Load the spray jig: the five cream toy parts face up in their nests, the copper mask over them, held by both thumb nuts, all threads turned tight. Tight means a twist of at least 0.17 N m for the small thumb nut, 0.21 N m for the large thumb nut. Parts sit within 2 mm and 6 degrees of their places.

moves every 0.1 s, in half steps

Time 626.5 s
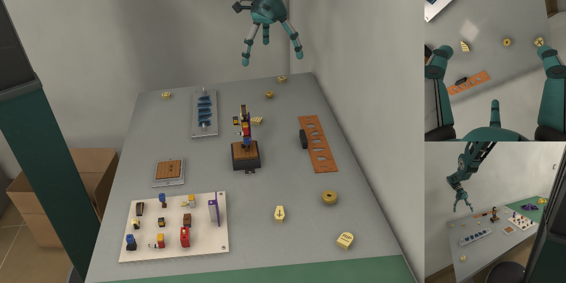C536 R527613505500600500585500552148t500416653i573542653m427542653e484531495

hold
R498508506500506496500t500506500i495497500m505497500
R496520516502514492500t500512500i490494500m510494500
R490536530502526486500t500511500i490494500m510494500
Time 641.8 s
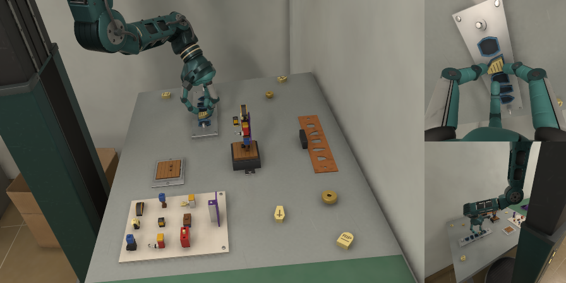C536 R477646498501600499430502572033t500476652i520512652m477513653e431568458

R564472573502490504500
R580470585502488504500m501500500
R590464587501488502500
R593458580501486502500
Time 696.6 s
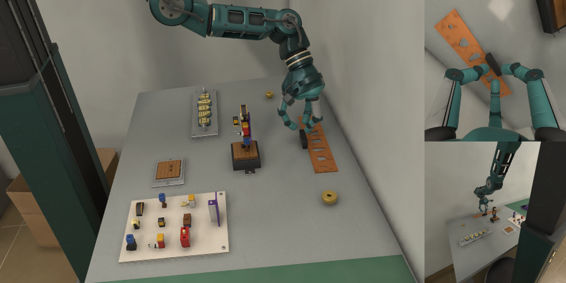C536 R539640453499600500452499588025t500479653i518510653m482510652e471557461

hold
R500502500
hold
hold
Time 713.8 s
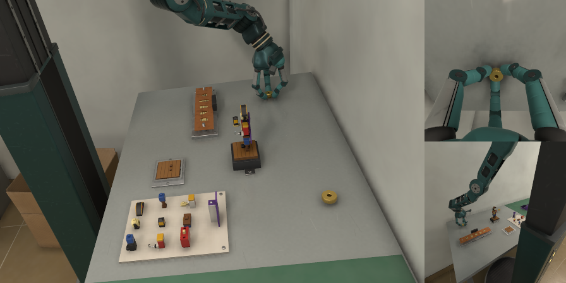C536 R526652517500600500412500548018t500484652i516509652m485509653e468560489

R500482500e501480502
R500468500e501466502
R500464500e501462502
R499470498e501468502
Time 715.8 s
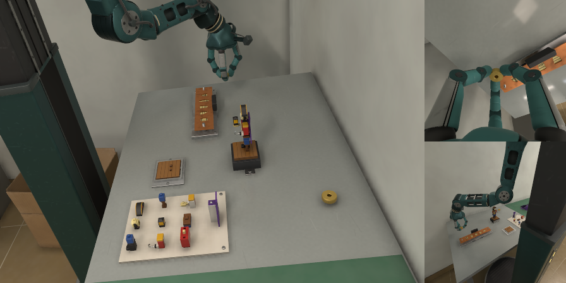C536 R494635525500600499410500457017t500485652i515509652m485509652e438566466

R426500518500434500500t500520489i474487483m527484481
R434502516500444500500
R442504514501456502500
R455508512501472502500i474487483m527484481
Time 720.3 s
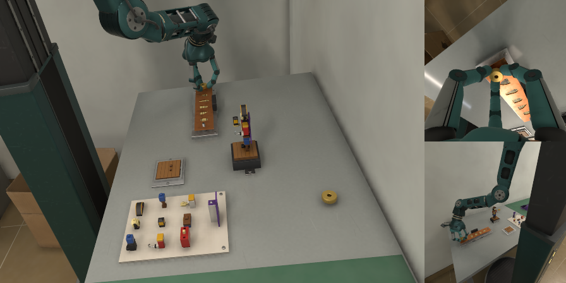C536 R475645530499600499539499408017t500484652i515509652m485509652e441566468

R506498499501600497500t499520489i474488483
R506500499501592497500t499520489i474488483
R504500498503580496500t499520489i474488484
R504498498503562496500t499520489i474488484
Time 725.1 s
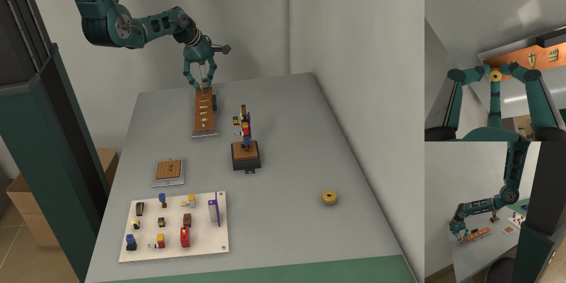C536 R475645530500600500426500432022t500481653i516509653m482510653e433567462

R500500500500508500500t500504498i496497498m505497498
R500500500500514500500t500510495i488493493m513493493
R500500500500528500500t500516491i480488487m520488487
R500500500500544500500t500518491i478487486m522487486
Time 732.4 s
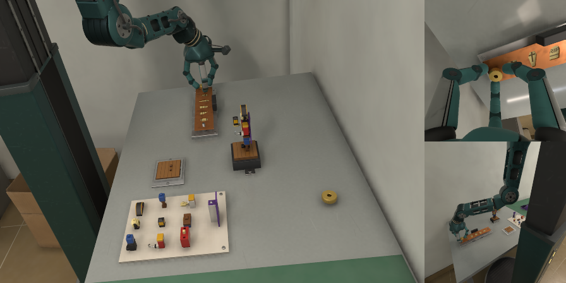C536 R475645530500600500424500435029t500477652i520511652m481511653e433567463

R499500498500504500500i496498500m505497500
R500500500500506500500t500504500i496498500m501500500
R500500500500508500500t500504500i496497500
R500500500500514500500t500502500i500500499
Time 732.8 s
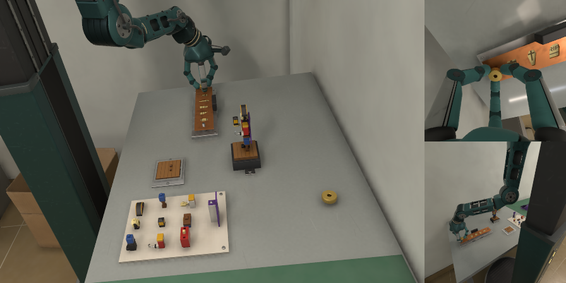C536 R475645530501600500421500438022t500482652i516509653m482510653e433567463

R500500500500528500500t500505497i492495495m511494495
R500502500500544500500t500510495i485492492m517490491
R497502499498572501500t500509495i486492493m516491492
R499500498498600501500t500511495i485492492m516491491
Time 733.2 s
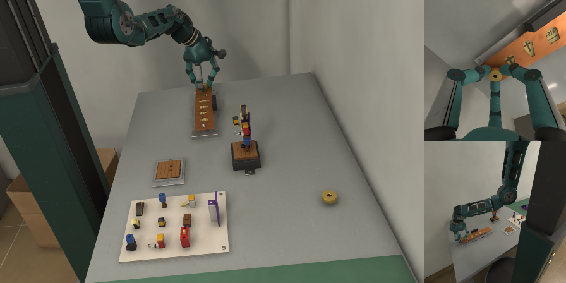C536 R475645530500600500409500459019t500482652i515509652m484509652e434567466

R500500500500616500500t500512494i484491491m517490490
R500500500500620500500t500514493i483490490m519489489
R500500500500620500500t500515492i480489488m521488487
R500500500498620501500t500516492
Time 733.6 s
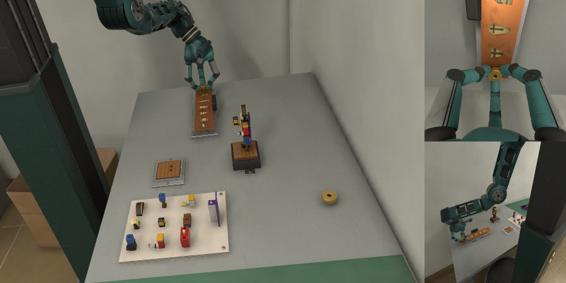C536 R475645530500600501414500551018t500483651i515509652m485509652e439563481

R500500500498622501500
R500500500498622501500
R500500500498620501500
R500500500500620500500
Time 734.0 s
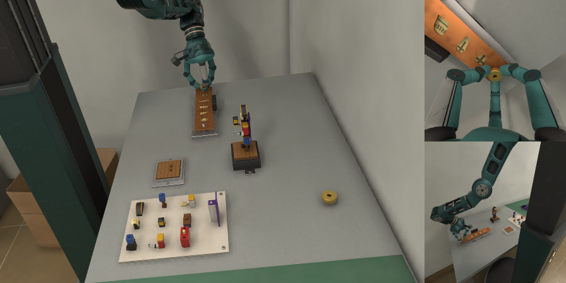C536 R475645530500600500486500599018t500483651i515509652m485509652e448557495

R500498500500620500500
R500498500501620502500
R500500500501620502500
R501500502500620500500
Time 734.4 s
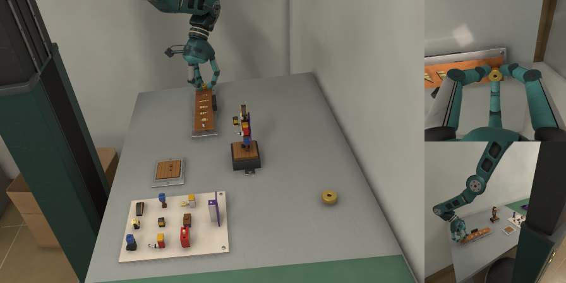C536 R475645530500600500568500574018t500483651i515509652m485509652e456554495

R501500502500620500500
R500500500501622502500
R502500499501620502500
R502500499500620500500
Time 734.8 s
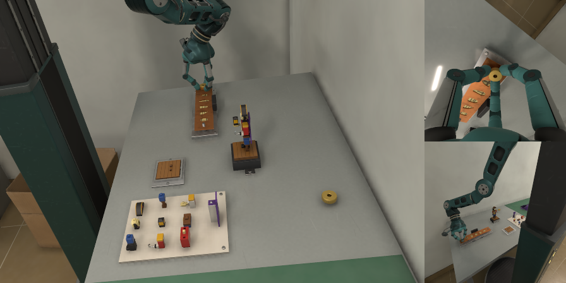C536 R475645530500600500600500494018t500483651i515509652m485509652e454560484

R500500500500620500500
R500500500502620499500
R502500499502620499500
R502500499500618500500
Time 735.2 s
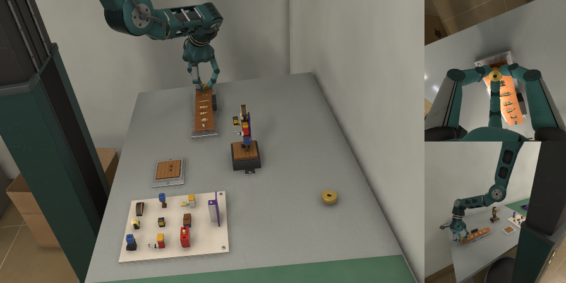C536 R475645530500600500558500419018t500483651i515508652m485509652e443565470

R500500500500608500500
R500500500499598498500
R502500499499590498500
R501500497502580499500
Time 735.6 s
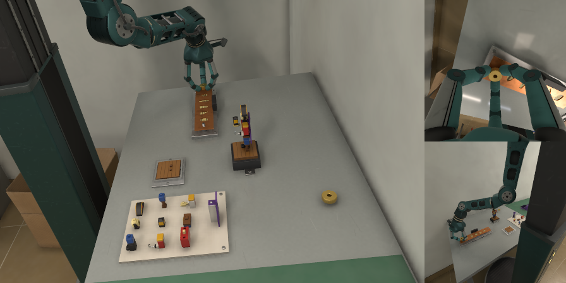C536 R475645530500600499488499401018t500483651i515508652m485509652e435567463

R500500500502564499500
R500500500502536499500
R500500500500512500500
hold
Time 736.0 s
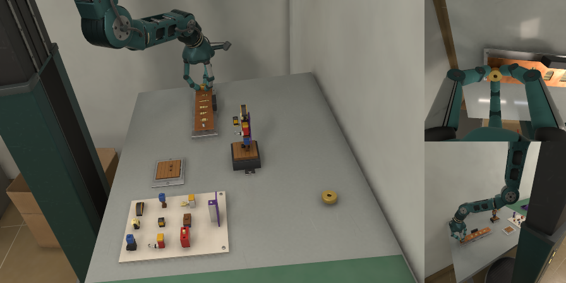C536 R475646530500600501459501409018t500483651i515509652m485509652e433567461

hold
R502498499500488500500t500510495i487492493m514492493
R502498499500474500500t500502499i497498499m503498499
R502500499500452500500t500499500i501500500m499500500
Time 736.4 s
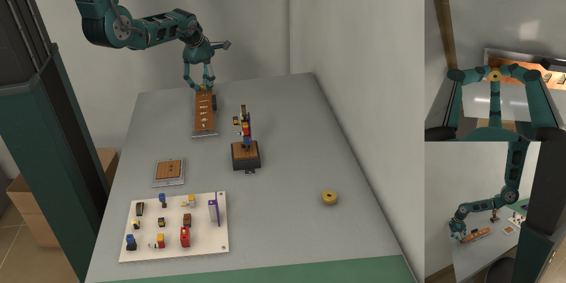C536 R475645530500600500467500406019t500482652i515509652m484509652e434567461

R502500499500430500500t500499500i501501500m499501500
R500500500500416500500t500499500i502501500
R498500501500404500500t500498500i502501500m498501500
R500500500500392500500t500498499m498501499
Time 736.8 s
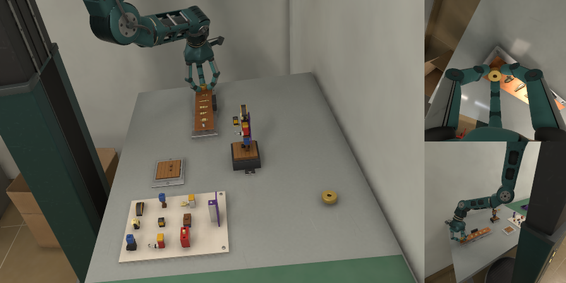C536 R475645530500600500525500403024t500479652i517510652m483510653e438566466

R501500502500386500500
R501500502500386500500i501501500m499501500
R501500502500386500500t500499501i502501500
R502500499498386501500
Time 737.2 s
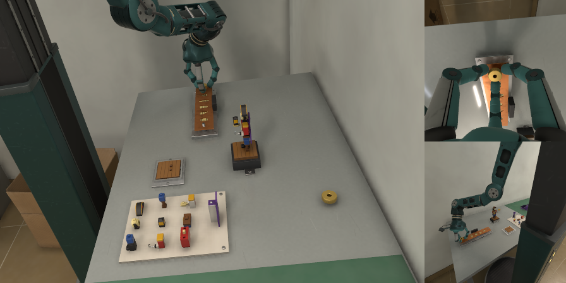C536 R475646530501600501589499454027t500478651i518511652m481511652e449563476

R500500500498386501500t500499501m499500500
R500500500498388501500
R498498501498388501500
R498498501500386500500
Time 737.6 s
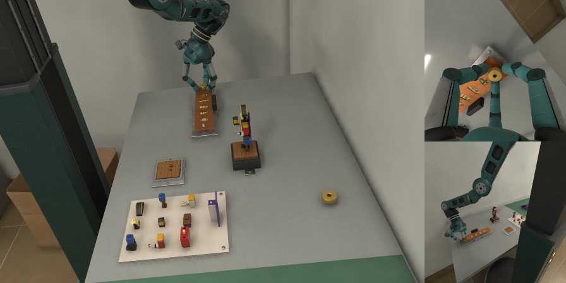C536 R475646530500600500597500524029t500477652i520511652m480511652e456557490

R500500500500386500500
R500500500500388500500
R498498501500388500500
R498500501500388500500
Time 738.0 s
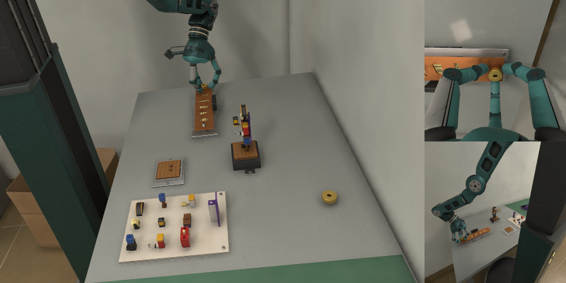C536 R475645530500600501537499593029t500477652i520511652m480511652e453554497

R500500500499388498500
R500500500499388498500
R499500498499388498500
R499500498500388500500
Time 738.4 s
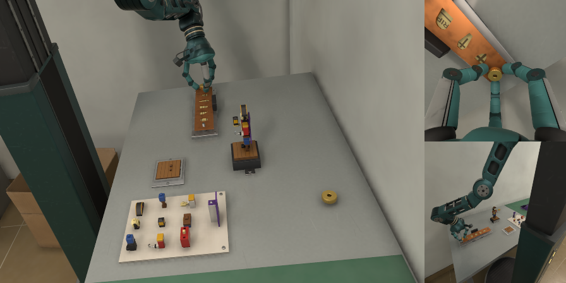C536 R475645530500600500457500590029t500477652i520511652m480512652e445559491

R499500498500386500500
R499500498500386500500
R499500498502388499500
R499500498502388499500
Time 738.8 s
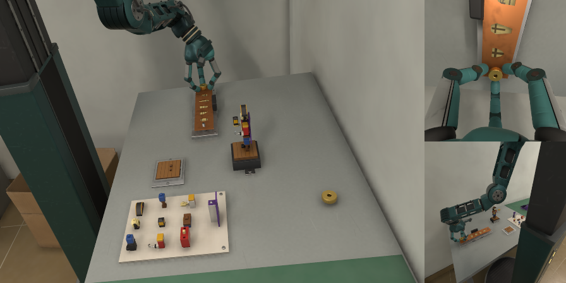C536 R475645530499600500404499529029t500477652i520511652m480512652e438565477

R499500498502388499500
R499500498502392499500
R500500500502408499500
R502500499502432499500
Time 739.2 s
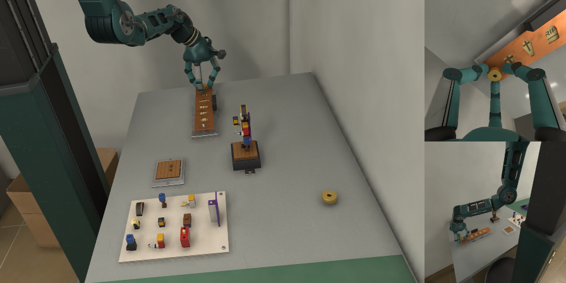C536 R475645530500600500411500454029t500477652i520511652m480512652e434567465

R502500499502464499500
R500502500500488500500
hold
hold
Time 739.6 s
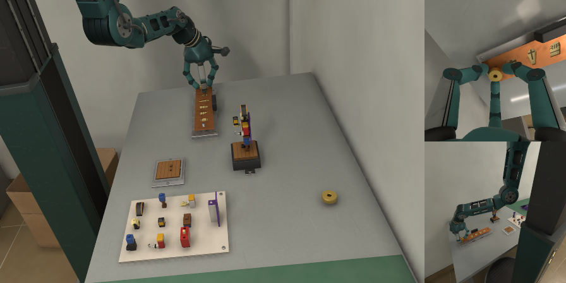C536 R475645530500600500420500440029t500477652i520511652m480512652e434567463

Rt500503500i497498500m503498500
R502498499500502500500t500504500i496498500m504498500
R502498499500504500500t500504500
R500500500500504500500t500504500i496498500m504498500
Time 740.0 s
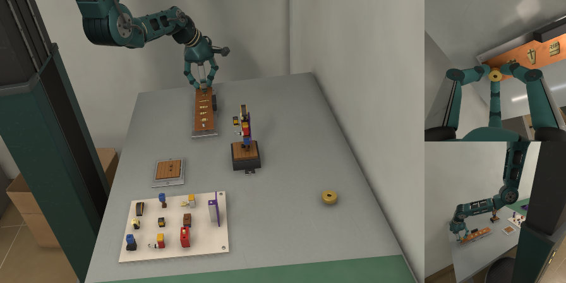C536 R475645530500600500419500441023t500481652i517510652m482510653e434567463

R500500500500508500500t500504500i496498500m500500499
R500500500500514500500t500502499i496498498m504498498
R500500500500528500500t500509495i488493493m512493493
R498502501500546500500t500514492i482489488m520489489
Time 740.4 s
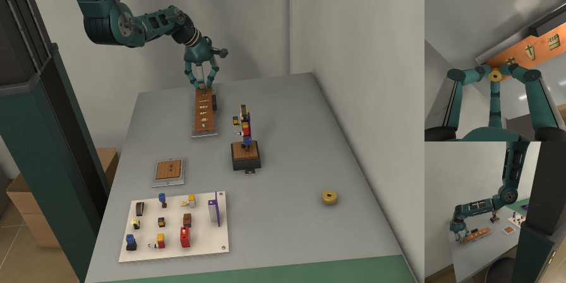C536 R475645530500600500411500455019t500482652i515509652m484509652e434567464

R498500501500576500500t500511494i486492492m515491492
R500500500498602501500t500511495
R501500502500616500500t500512494i486492492m515491492
R501500502500620500500t500514494i484491491m517490491
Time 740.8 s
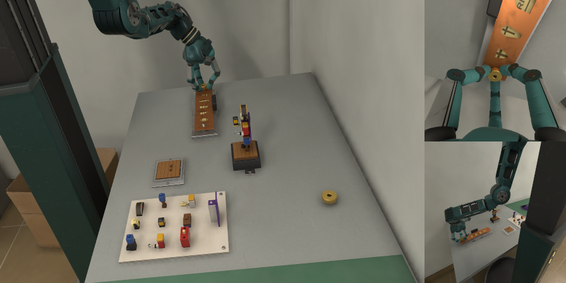C536 R475646530500600500404500527019t500483652i515509652m484509651e437565474

R501500502500620500500t500515493i482489489m519489489
R501500502498620501500t500516492i481489488m520488488
R501500502499620503500
R500500500499620503500m519488489
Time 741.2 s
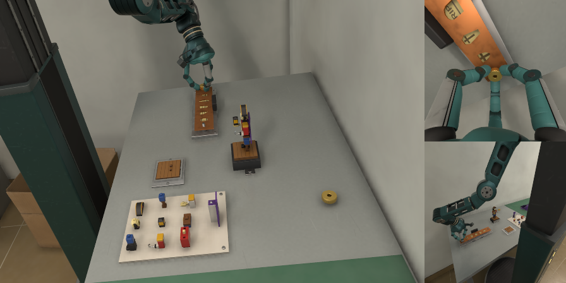C536 R475646530500600500459500591018t500483652i515508651m485509651e444560490

R500500500499620503500
R500500500501620502500
R502498499500620500500
R502498499500620500500
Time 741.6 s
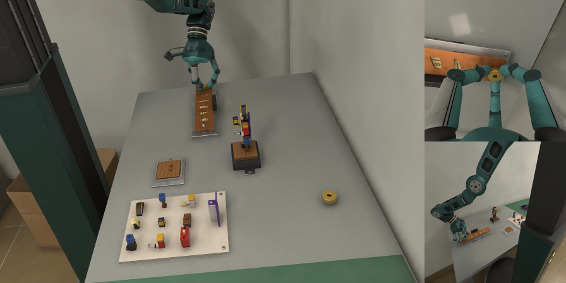C536 R475646530500600500534500594018t500483652i515508651m485509652e453554497

R502500499501620502500
R502500499501620502500
R502500499501620502500
R502500499500618500500
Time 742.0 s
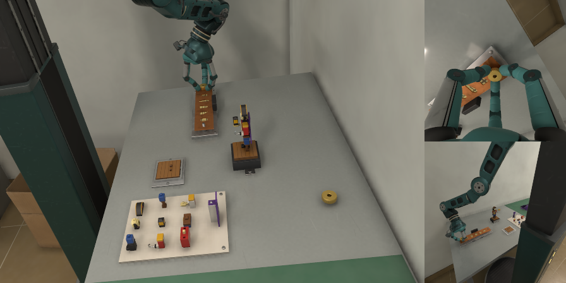C536 R475646530500600500594500533018t500483652i515508651m485509652e456556490

R500500500500618500500
R500500500502620499500
R500500500502620499500
R500500500502618499500
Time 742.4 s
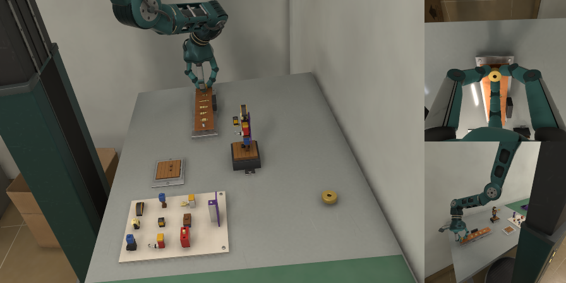C536 R475646530500600500586500449018t500483652i514508651m485509652e449563476

R500500500502618499500
R500500500500618500500
R500500500500608500500
R500500500502598499500
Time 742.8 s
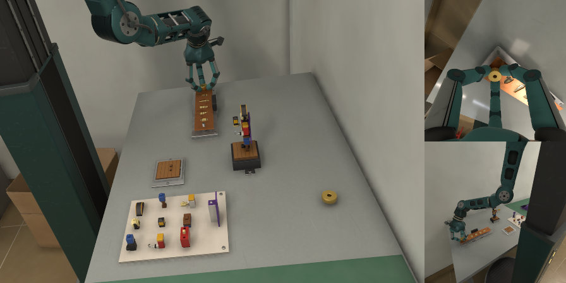C536 R475646530500600499510499401018t500483652i514508651m485509652e438567466

R500500500501590497500
R500500500499580498500
R500500500500560500500
R500498500502530499500i482488489m519488489
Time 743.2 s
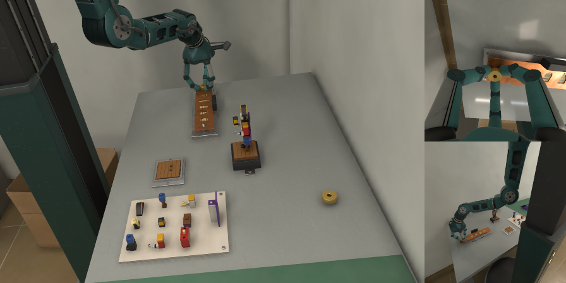C536 R475646530500600500460500408018t500483652i515508651m485509652e434567462

Ri482488489m519488489
R501500502500502500500i482488489m519488489
Ri482488488m519487488
Ri481488488m519487488
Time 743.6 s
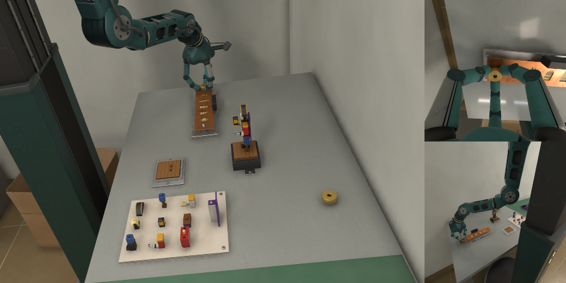C536 R475646530500600500459500409018t500483652i515508651m485509652e433567461

R501498502500494500500t500509496i489493495m511493495
R501498502500484500500t500501500i499499500m501499500
R500500500500466500500t500499500i501500500m499500500
R500500500500442500500t500498500i501501500m499501500
